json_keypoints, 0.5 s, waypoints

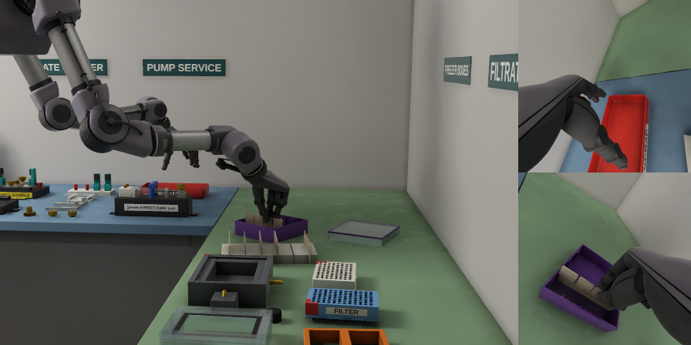R 523 -400 905, 7 4 -100, 97 23 7, 0, tips 15 41 124, 21 53 126, 5 53 125, -12 43 56, -28 40 50. L 587 209 957, 0 0 -100, -100 0 0, 96, tips 15 12 123, 26 -105 124, 5 -106 125, -16 -106 122, -40 -102 103. Base. Camera -434 -1781 1290, 55 82 -16, 83 -56 0
{"right": {"points": [515.1, -404.1, 1024.4, 513.5, -401.9, 904.0, 532.9, -397.3, 905.5], "thumb": [15.2, 41.0, 124.2], "index": [20.9, 52.8, 125.9], "middle": [5.0, 53.4, 124.6], "ring": [-11.8, 42.8, 56.0], "little": [-27.8, 40.2, 50.3]}, "left": {"points": [586.5, 209.1, 1076.6, 528.5, 209.2, 956.6, 644.5, 209.2, 956.6], "thumb": [15.0, 12.0, 123.1], "index": [25.9, -105.4, 124.4], "middle": [5.0, -106.2, 125.3], "ring": [-16.1, -106.3, 121.7], "little": [-39.7, -102.0, 103.2]}, "base": [0.0, 0.0, 0.000]}

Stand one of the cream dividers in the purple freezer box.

{"right": {"points": [515.0, -404.3, 1017.2, 513.4, -402.3, 896.8, 532.8, -397.8, 898.3], "thumb": [15.7, 44.0, 123.1], "index": [20.9, 49.8, 124.9], "middle": [5.0, 51.4, 124.1], "ring": [-11.7, 42.9, 56.0], "little": [-27.4, 39.8, 50.7]}, "left": {"points": [586.6, 209.0, 1076.7, 528.6, 209.1, 956.7, 644.6, 209.0, 956.6]}, "base": [0.1, -0.3, 0.000]}
